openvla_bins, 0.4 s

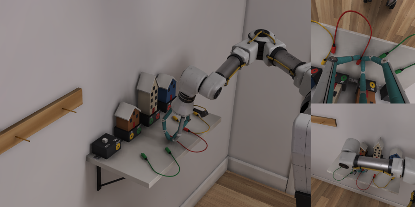R 58 131 1953, -24 74 63, -75 27 -61, 4, tips 0 -17 198, 2 -1 198, -5 2 200. Base. Camera 1095, 3 -87 -49

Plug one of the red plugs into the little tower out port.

129 123 125 128 128 128 10 128 128 128 128 128 128 128 128 128 128 128 128
